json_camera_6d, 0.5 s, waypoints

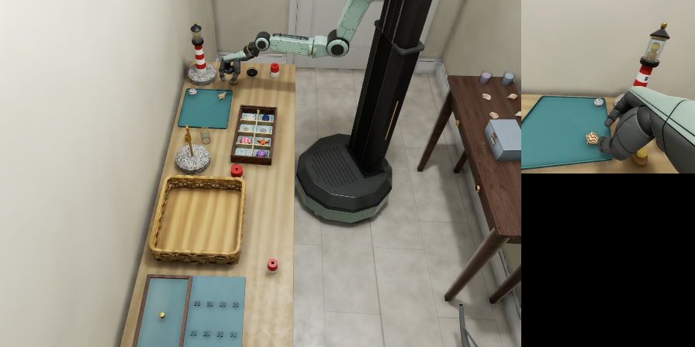R -162 -460 2169, -24 84 48, -88 -40 25, 11, tips 20 35 148, 21 78 150, 8 52 89, -13 48 79. Base. Camera 1522, 0 -62 -79
{"arm": {"position": [-0.162, -0.460, 2.169], "rotation": [-0.403, 0.364, -0.840, -0.882, -0.400, 0.250], "gripper": 0.011, "thumb": [0.020, 0.035, 0.148], "index": [0.021, 0.078, 0.150], "middle": [0.008, 0.052, 0.089], "ring": [-0.013, 0.048, 0.079]}, "base": [0.000, 0.000, 0.000]}

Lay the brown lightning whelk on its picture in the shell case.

{"arm": {"position": [-0.167, -0.442, 2.217], "rotation": [-0.460, 0.353, -0.815, -0.862, -0.397, 0.314], "gripper": 0.014, "thumb": [0.019, 0.033, 0.148], "index": [0.020, 0.079, 0.150], "middle": [0.008, 0.052, 0.090], "ring": [-0.013, 0.048, 0.079]}, "base": [0.000, 0.000, 0.000]}
